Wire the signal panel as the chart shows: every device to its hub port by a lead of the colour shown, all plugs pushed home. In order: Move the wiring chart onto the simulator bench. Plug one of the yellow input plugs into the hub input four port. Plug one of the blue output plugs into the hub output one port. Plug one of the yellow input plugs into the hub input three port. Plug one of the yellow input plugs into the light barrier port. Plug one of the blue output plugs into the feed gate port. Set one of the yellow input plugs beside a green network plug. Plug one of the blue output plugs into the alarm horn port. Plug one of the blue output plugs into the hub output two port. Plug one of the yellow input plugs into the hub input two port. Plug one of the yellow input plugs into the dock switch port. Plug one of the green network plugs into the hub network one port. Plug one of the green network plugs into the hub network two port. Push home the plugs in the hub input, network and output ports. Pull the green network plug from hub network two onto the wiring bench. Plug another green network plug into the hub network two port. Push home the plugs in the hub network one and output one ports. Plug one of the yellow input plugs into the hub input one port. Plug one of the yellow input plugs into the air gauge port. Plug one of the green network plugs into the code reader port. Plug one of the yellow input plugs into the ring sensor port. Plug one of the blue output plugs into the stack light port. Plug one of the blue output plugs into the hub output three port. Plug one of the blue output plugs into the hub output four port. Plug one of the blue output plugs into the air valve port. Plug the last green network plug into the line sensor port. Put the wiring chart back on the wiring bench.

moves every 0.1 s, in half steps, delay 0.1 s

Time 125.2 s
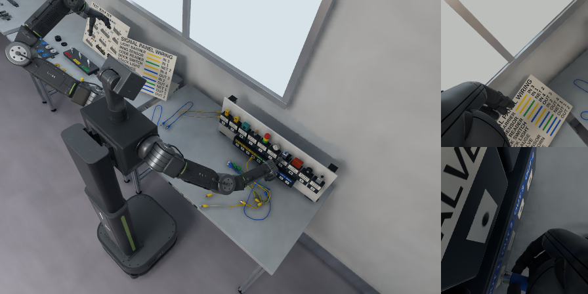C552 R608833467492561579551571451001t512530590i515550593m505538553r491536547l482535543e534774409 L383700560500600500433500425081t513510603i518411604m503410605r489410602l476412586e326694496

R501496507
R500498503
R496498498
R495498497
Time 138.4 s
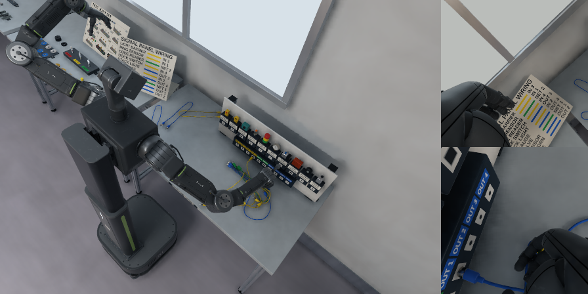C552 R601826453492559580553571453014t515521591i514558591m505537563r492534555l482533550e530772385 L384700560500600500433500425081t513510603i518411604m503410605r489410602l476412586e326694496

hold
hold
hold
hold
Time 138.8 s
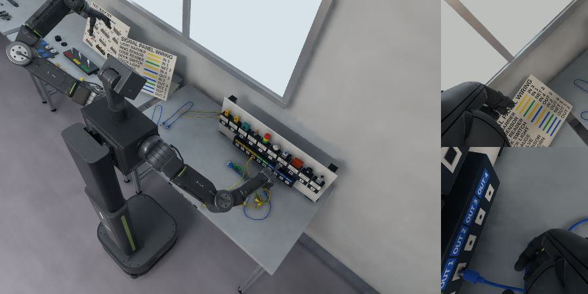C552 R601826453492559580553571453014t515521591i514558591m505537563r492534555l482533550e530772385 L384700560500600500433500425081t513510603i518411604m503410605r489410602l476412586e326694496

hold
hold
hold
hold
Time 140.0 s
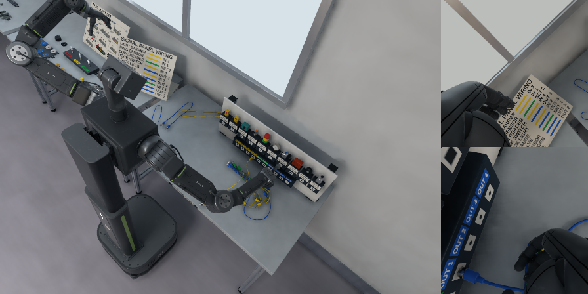C552 R601826453492559580553571453014t515521591i514558591m505537563r492534555l482533550e530772385 L384700560500600500433500425081t513510603i518411604m503410605r489410602l476412586e326694496

hold
hold
hold
R482476468496490493500
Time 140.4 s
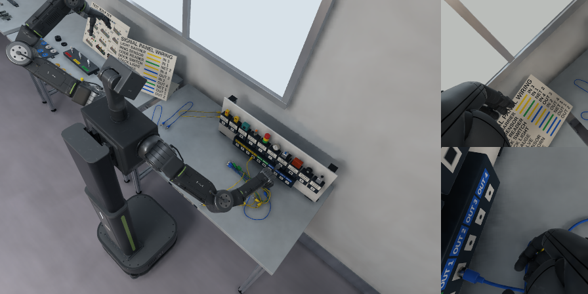C552 R601826453492559580553571453014t515521591i514558591m505537563r492534555l482533550e530772385 L384700560500600500433500425081t513510603i518411604m503410605r489410602l476412586e326694496

R466454437492480485500
R449444406487472479500
R439446394487466477500e482370374
R438462400489466478500e499324402
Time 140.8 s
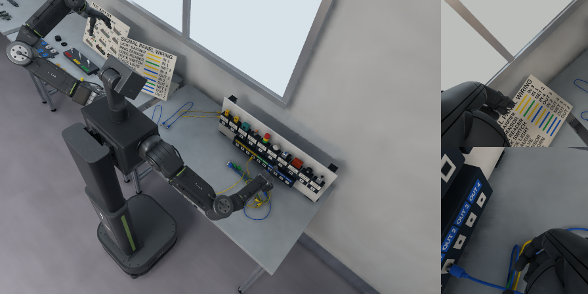C552 R597821443490563577562565455014t515521591i514558591m505537563r492534555l482533550e529766375 L384700560500600500433500425081t513510603i518411604m503410605r489410602l476412586e326694496

R439478418490468482500e529264464 Le500500500
R442490431492470485500e543258521
R440500425492470485500e533300540
R437506404491470481500e507360526
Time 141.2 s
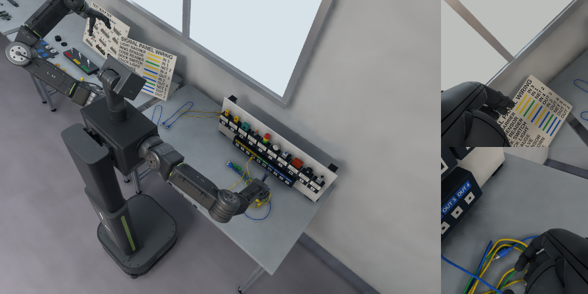C552 R588817430485568572575555463014t515521591i514558591m505537563r492534555l482533550e531736364 L383700560500600500434500425081t513510603i518411604m503410605r489410602l476412586e326694496

R438516384492470475500e482420495
R435530381492470473500e477462477
R441538397494472476500e482492476
R451540420497476481500e490502485
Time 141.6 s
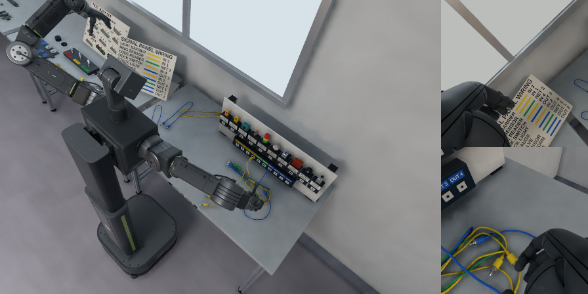C552 R579820414483573566586544474014t515521591i514558591m505537563r492534555l482533550e531719367 L383700560500600500433500425081t513510603i518411604m503410605r489410602l476412586e325694496

R468528451498484489500
hold
R491506489
hold
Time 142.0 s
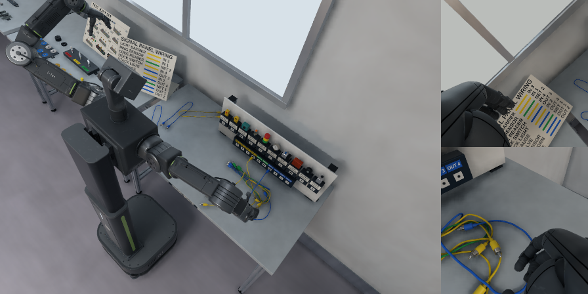C552 R574825406482575564591538481014t515521591i514558591m505537563r492534555l482533550e529719365 L384700560500600500433500425081t513510603i518411604m503410605r489410602l476412586e325694496

hold
hold
R500500500
hold
R500500503
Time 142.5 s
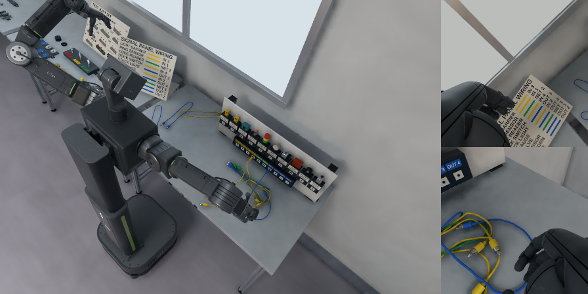C552 R574825406482575564591538481014t515521591i514558591m505537563r492534555l482533550e529719365 L383700560500600500433500425081t513510603i518411604m503410605r489410602l476412586e325694496

R498498515503498500500
R496498538506494500500
R494496572511490501500e507518505
R492490609517486501500
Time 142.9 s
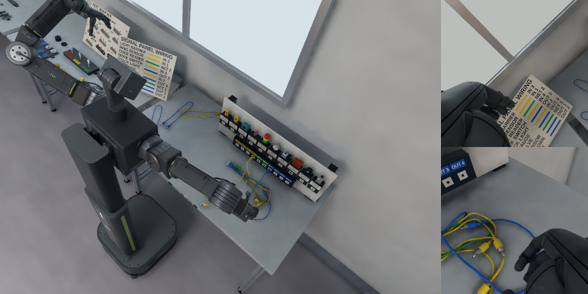C552 R573825409481574564591538483014t515521591i514558591m505537563r492534555l482533550e529720365 L383700560500600500433500425081t513510603i518411604m503410605r489410602l476412586e325694496

R488480641525484502500
R484464666530480500500e507552502 Le498500501
R481442682537478500500e506558500 Le498500501
R481418687540478497500e503564500 Le497500503
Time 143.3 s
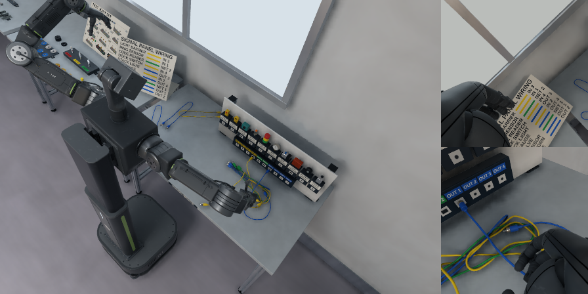C552 R572822430474566571592540496014t515521591i514558591m505537563r492534555l482533550e530726365 L383700560500600500433500425081t513510603i518411604m503410605r489410602l476412586e326694496

R484392682543478494500
R488366665545480490500e492572491 Le502502499
R497344639546484486500e485568486
R505326605546488483500e477566480
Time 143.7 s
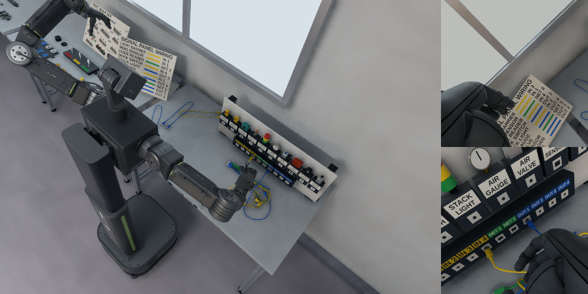C552 R570806457467550580592536515014t515521591i514558591m505537563r492534555l482533550e530736364 L383700560500600500433500425081t513510603i518411604m503410605r489410602l476412586e325695496

R514318568545492479500e469566474
R521316532540496476500
R524324500536500474500
R523338475530504474500e458554470
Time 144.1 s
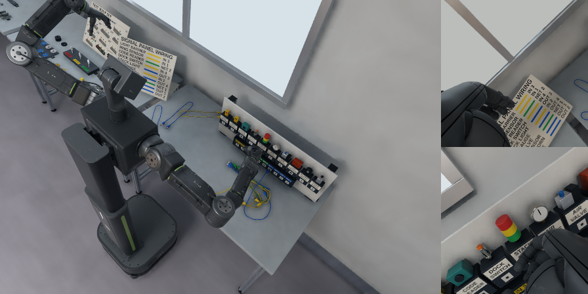C552 R572779469468536588594522526014t515521591i514558591m505537563r492534555l482533550e527745362 L383700560500600500433500425081t513510603i518411604m503410605r489410602l476412586e325695496

R522356459526506475500e459546472
R519380452520506477500e465534475
R514404453515506481500e470526481 Le502496493
R510430460511506485500e477518486
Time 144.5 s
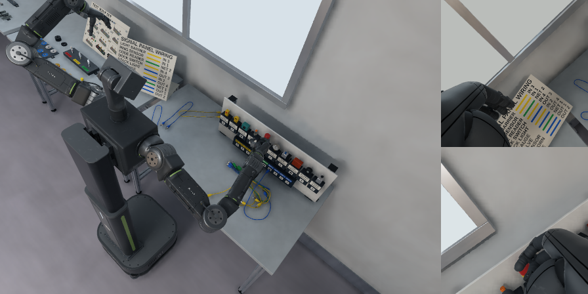C552 R576758464474528592597506525014t515521591i514558591m505537563r492534555l482533550e521752358 L383700560500600500433500425081t513510603i518411604m503410605r489410602l476412586e325695496

R505456472
R502476485
hold
R499496498502500499500
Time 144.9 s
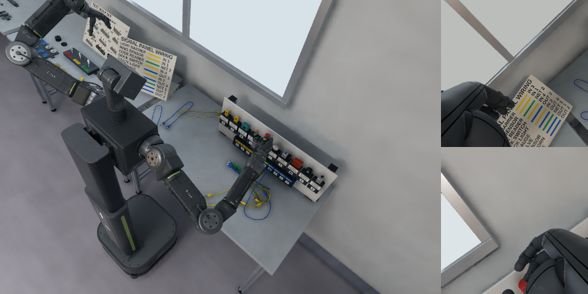C552 R577750460478526594597501523014t515521591i514558591m505537563r492534555l482533550e518754356 L383700560500600500433500425081t513510603i518411604m503410605r489410602l476412586e326694495

hold
hold
hold
B500498500
B500490500
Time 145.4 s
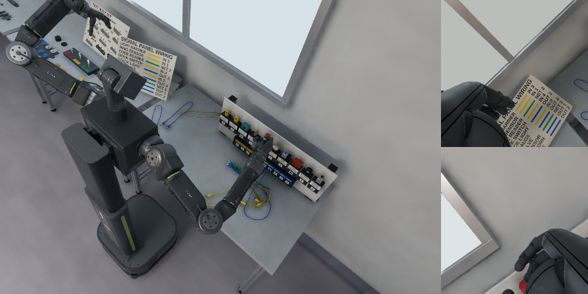C552 R577750460478526594597500523014t515521591i514558591m505537563r492534555l482533550e518754356 L383700560500600500433500425081t513510603i518411604m503410605r489410602l476412586e326694495

B500476500
B500462500
B500452500
B500445500
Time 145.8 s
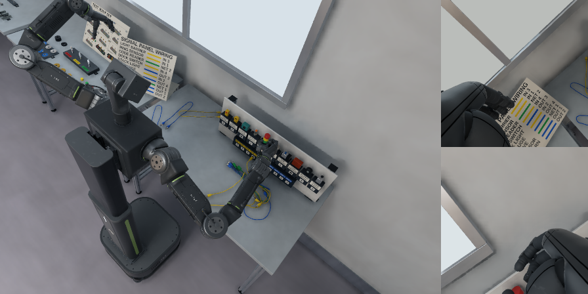C552 R584750453478526594597500523014t515521591i514558591m505537563r492534555l482533550e525755350 L391700554500600499433500425081t513510603i518411604m503410605r489410602l476412586e332694490

B500442499
B500443499
B500449500
B500458500
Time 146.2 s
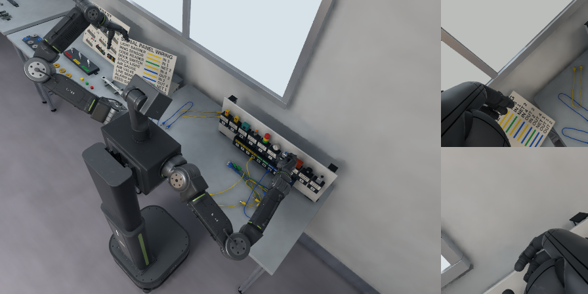C552 R603751436478526594597500523014t515521591i514558591m505537563r492534555l482533550e542754334 L410700537500600500433500425081t513510603i518411604m503410605r489410602l476412586e349694475

B500470500
B500485500
hold
hold
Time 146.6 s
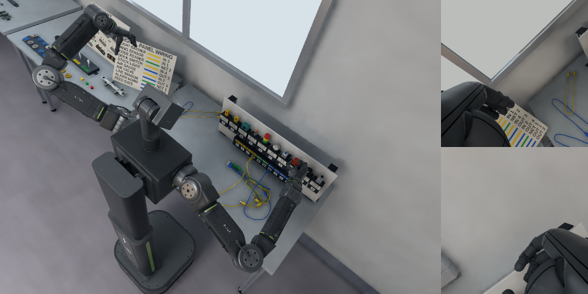C552 R612751429478525594597500523014t515521591i514558591m505537563r492534555l482533550e552754326 L418699529499600500433500425081t513510603i518411604m503410605r489410602l476412586e359694466

hold
hold
hold
hold
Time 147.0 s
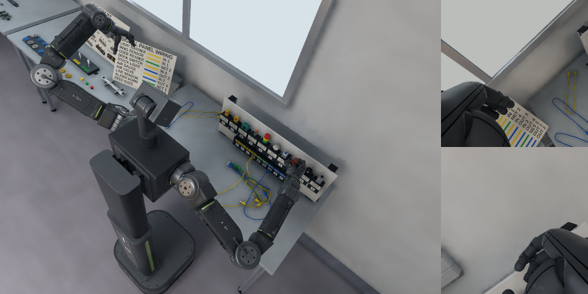C552 R610750430478526594597500523014t515521591i514558591m505537563r492534555l482533550e551754326 L416700531500600500433500425081t513510603i518411604m503410605r489410602l476412586e359694466

hold
hold
hold
Rt500499502i499502503
